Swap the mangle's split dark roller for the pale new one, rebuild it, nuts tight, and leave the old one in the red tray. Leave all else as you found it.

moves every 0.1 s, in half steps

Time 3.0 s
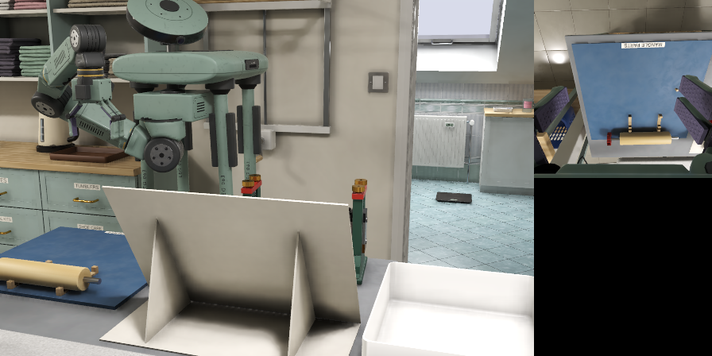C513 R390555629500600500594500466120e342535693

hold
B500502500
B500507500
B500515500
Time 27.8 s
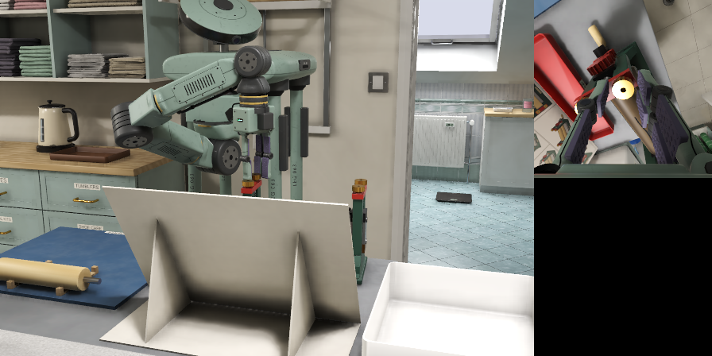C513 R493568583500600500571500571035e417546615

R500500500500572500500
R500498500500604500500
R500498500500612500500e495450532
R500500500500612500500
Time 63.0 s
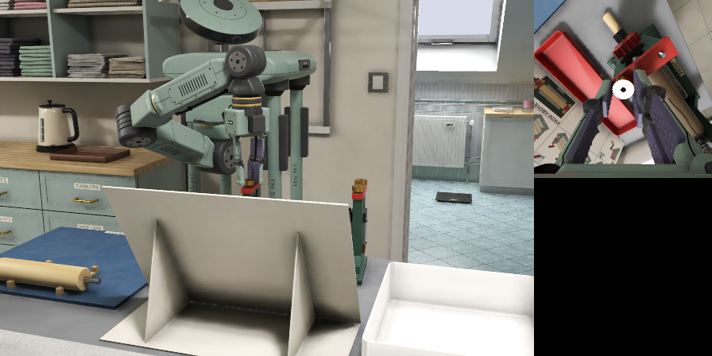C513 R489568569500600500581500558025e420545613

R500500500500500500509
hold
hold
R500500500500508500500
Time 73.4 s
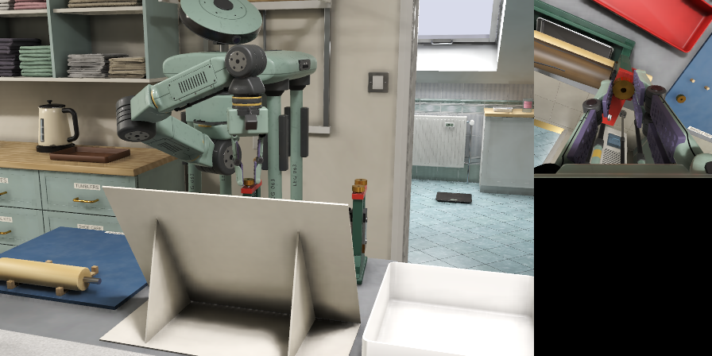C513 R489568569500600500403500477025e420542615

R498500499500388500500e500498500
R498500499500388500500e500498500
R498500499500386500500e500498500
R498500499500390500500e502498501
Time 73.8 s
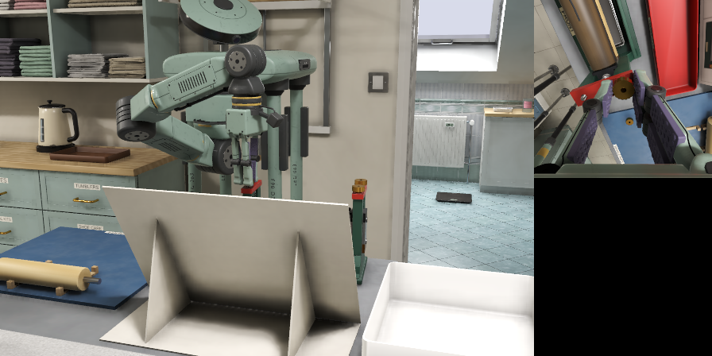C513 R489568569500600500454500411025e420542615

R498500499500386500500e502498501
R498500499500388500500e500498500
R498500499500388500500e500498500
R498500499500388500500e500500500
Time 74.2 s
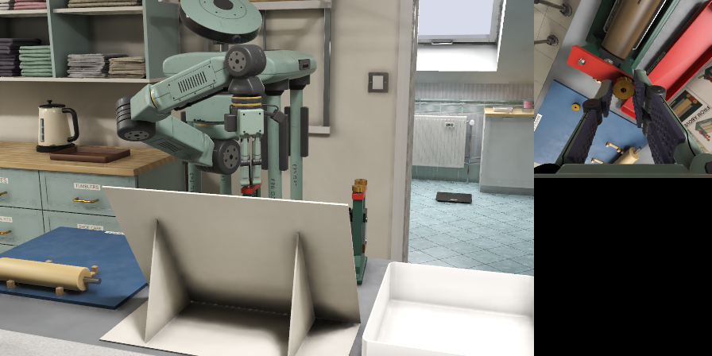C513 R489568569500600500538500408025e420542615

R499500497500388500500e500500500
R501500498498386499500e500498500
R501500498498386499500e500500500
R501500498500386500500e502500501
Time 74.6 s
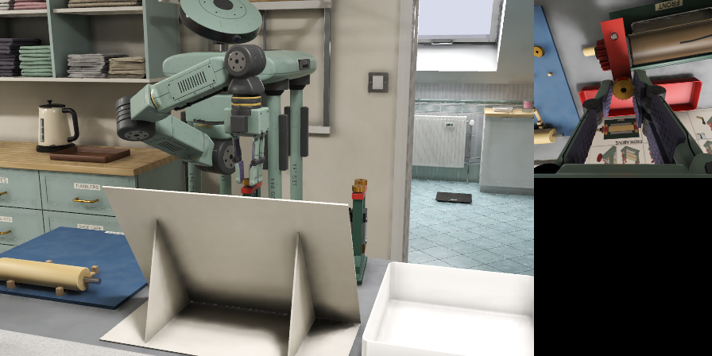C513 R489568569500600500595500469025e420542615

R501500498500388500500e500500500
R501500498498388499500
R500500500498394499500
R500500500500436500500
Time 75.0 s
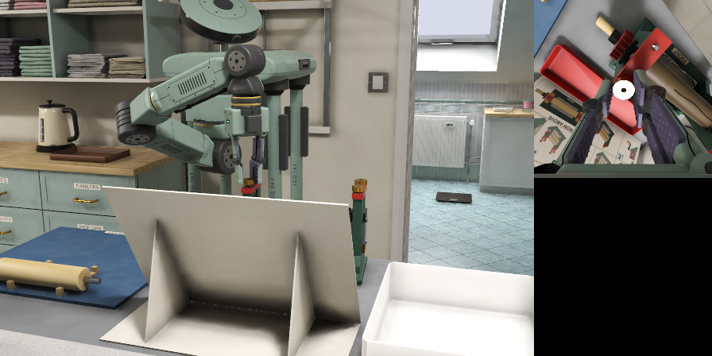C513 R489568569501600500587500549025e420545614

hold
hold
hold
R500498500500500500500
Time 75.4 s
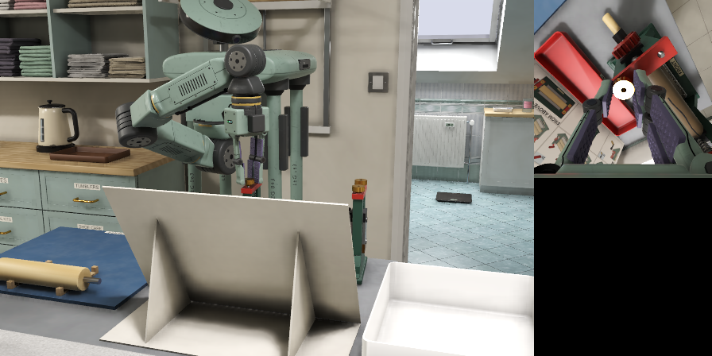C513 R489568569500600500582500558025e420545613

R500494500
R500490500
R500488500
R500492500
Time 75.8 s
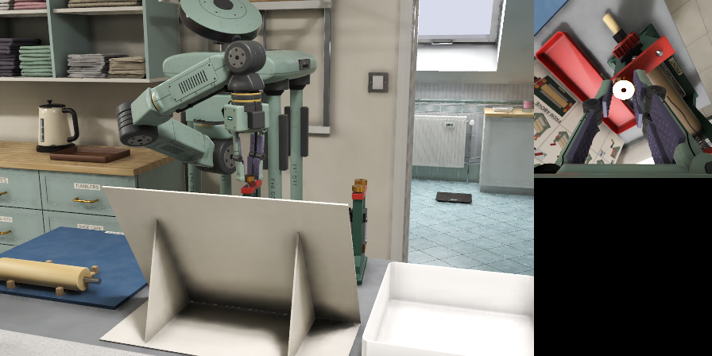C513 R489565569500600500582500558025e421544613

R500496500
hold
hold
hold
R482478499500524500500
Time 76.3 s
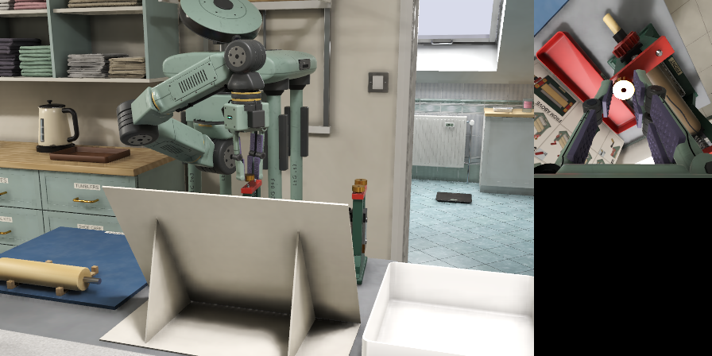C513 R489565569500600500582500558025e421544613

R461460500500552500500
R437466500500574500500
R423486496499590502500
R419508496500596500500e453480549
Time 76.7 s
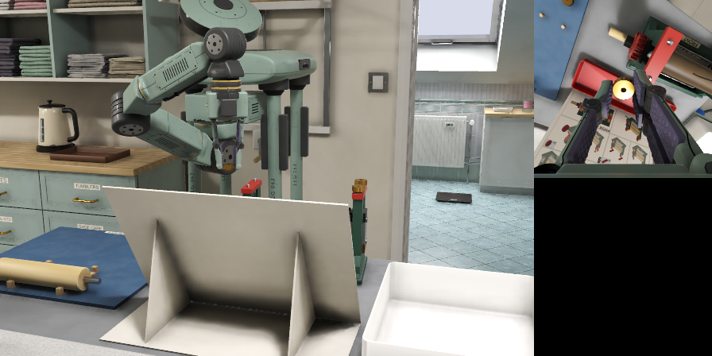C513 R476559568500600500600500508025e414538620

R420524497500596500500
R427538498500596500500
R434550498500596500500
R438558495500600500500
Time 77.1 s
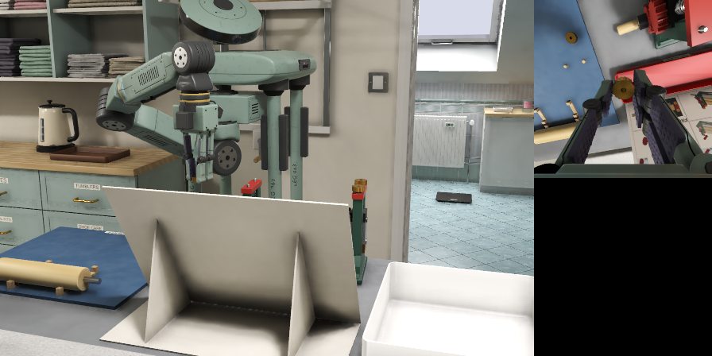C513 R462566568500600500584500446025e403537631

R441560497500600500500
R443562498500600500500
R443560498500596500500
R441562497500598500500e468524527
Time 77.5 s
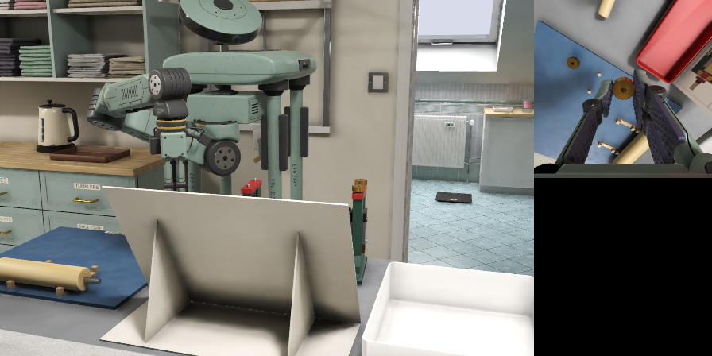C513 R447581567500600500515500401025e396538639

R444564497500598500500e470528524
R448568497500600500500e476518525
R456568499500598500500e474532517
R465572500500596500500e476536513
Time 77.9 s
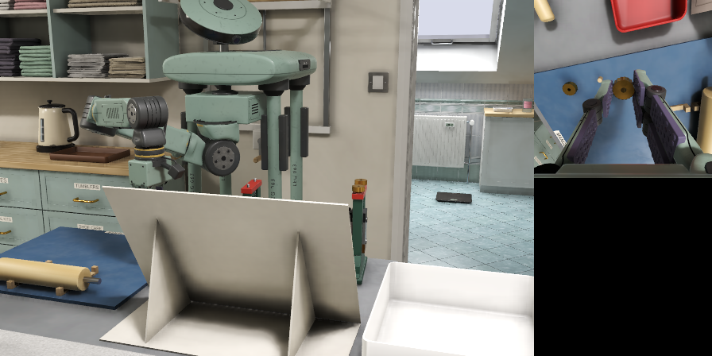C513 R436596566500600500442500418025e390545643

R472578497499590502500e482528510
R482574499499554502500e487524506
R493562500498518499500
R497540501
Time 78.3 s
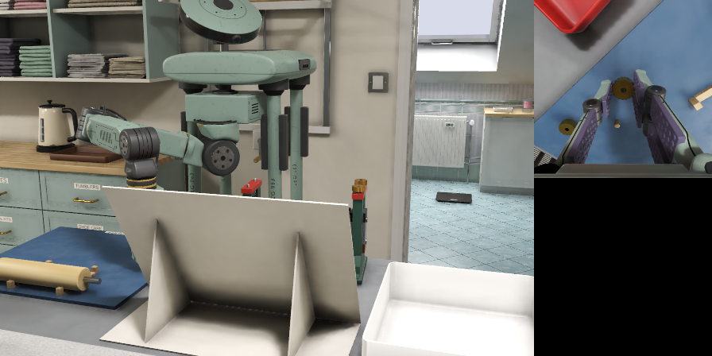C513 R431612566500600500414500450025e387551645

R498518499500500500500
R500506500
hold
hold
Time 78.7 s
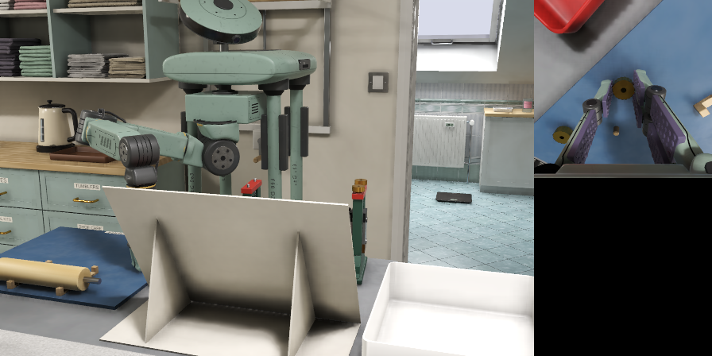C513 R431614566500600500414500450025e386552645

R500502500500500500511
hold
hold
hold
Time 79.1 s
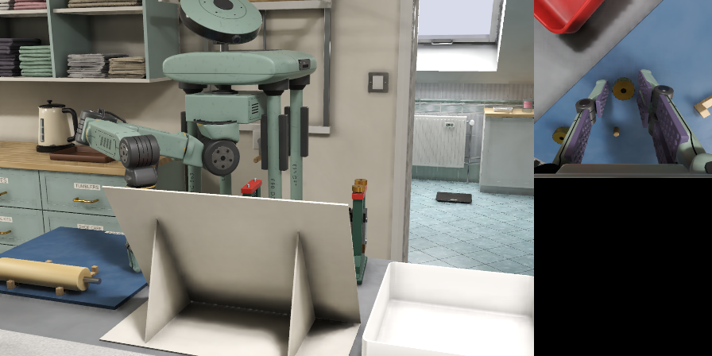C513 R431615566500600500414500450036e386552645

hold
hold
R500490500
R500476500
R504458500500504500504
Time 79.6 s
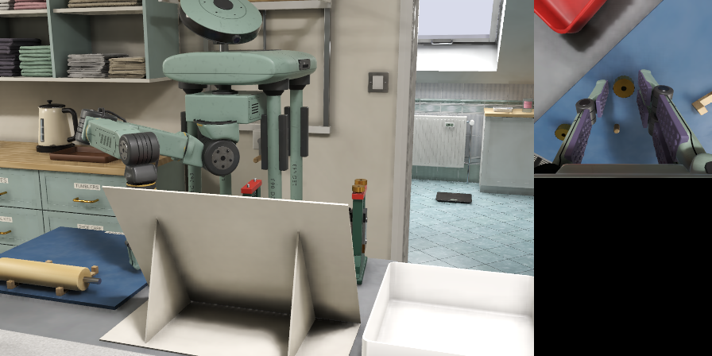C513 R431612566500600500414500450036e387551645

R512440500500512500500
R530424501500522500500e518466492
R550410502500532500500e522478478
R566404499500538500500
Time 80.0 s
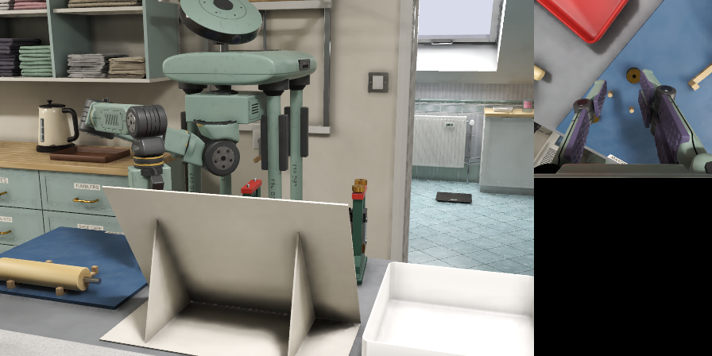C513 R438596566500600500406500465040e390545643

R572408501500540500500
R576406501500540500500e545464464
R576406501502540501500e549470461
R582410500501542498500e553470457
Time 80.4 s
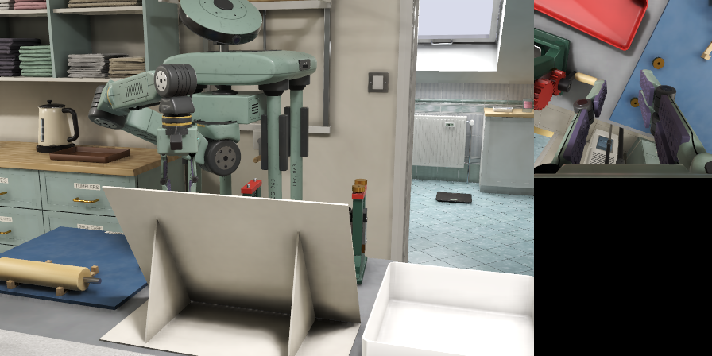C513 R454575567500600500400500495040e400536636

R588416501500542500500e560468459
R597432502500542500500e567470458
R608454502500540500500e571482451
R616476501501540498500e571492447
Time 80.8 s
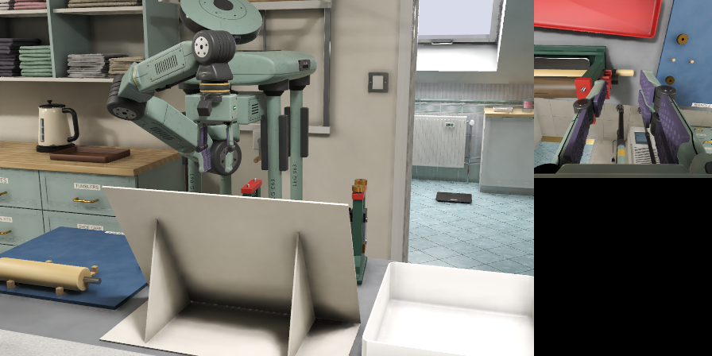C513 R476560567500600500404500526040e415530626

R618492501500540500500e574502446
R620500502500540500500e579498454
R623502501498540499500e584506452
R623502501498542499500e590506458
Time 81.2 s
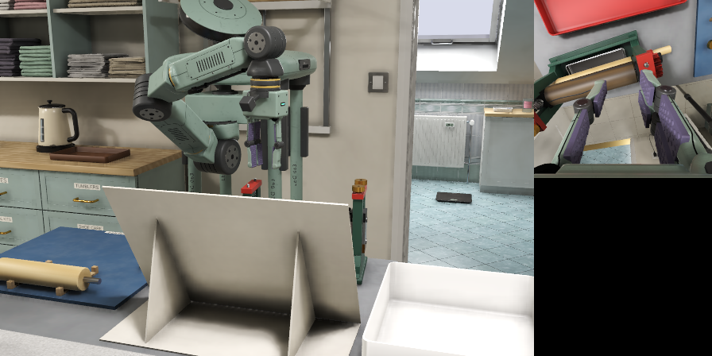C513 R502558568499600500416499555040e433530615

R620504502501542498500e594496472
R620502502499540497500e597490481
R623500501498540499500e605492488
R616502501498538499500e605496492
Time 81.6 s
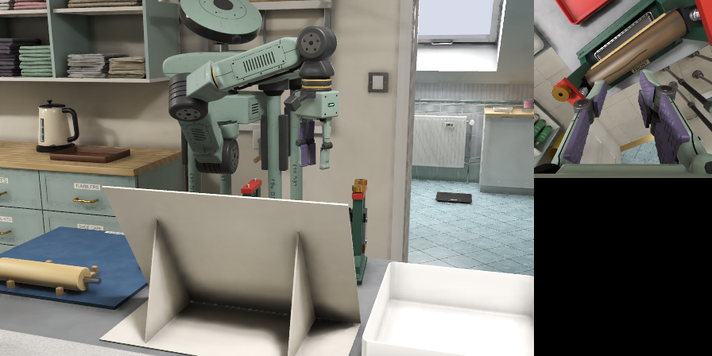C513 R529559568500600501437499578040e456529610

R607504501498536499500e600502497
R586510500498530499500
R564520501498520499500
R538520499498510499500
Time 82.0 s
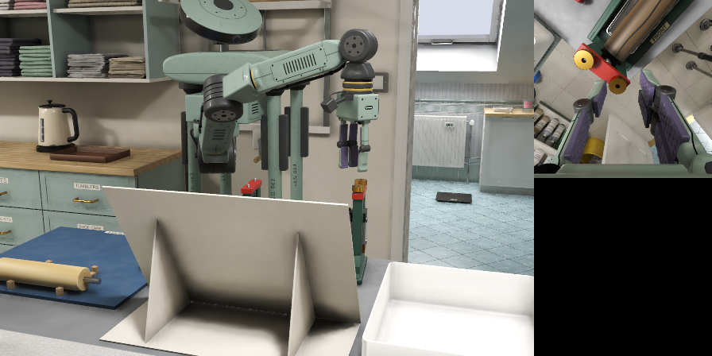C513 R549561569499600501456499590040e475530610

R515510498
hold
hold
R498520499
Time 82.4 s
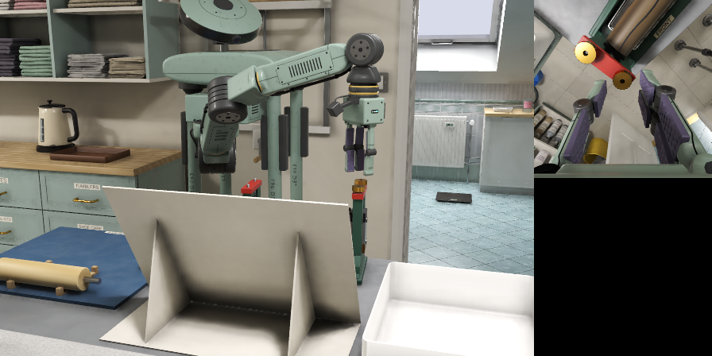C513 R551563569500600500457500590040e476531610

R498538499
R498532499
R498516499
hold
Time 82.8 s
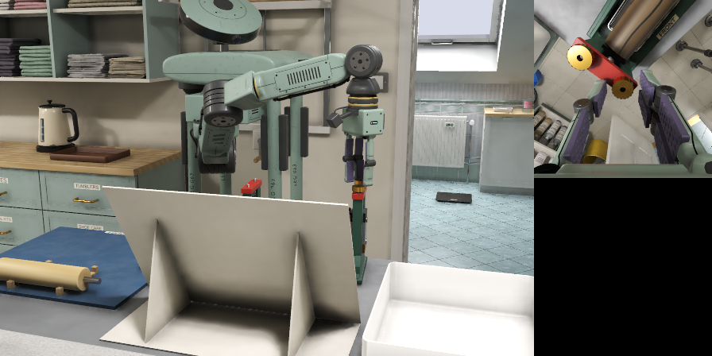C513 R551569569500600500457500590040e473533608

hold
R502500501500502500480
hold
R500500500
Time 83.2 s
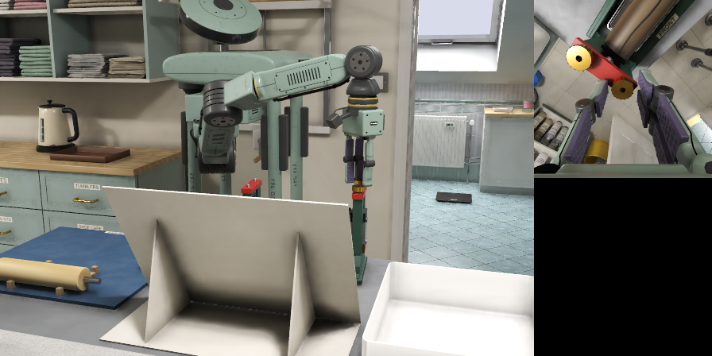C513 R551569569500600500458500591033e473533608

hold
hold
hold
hold
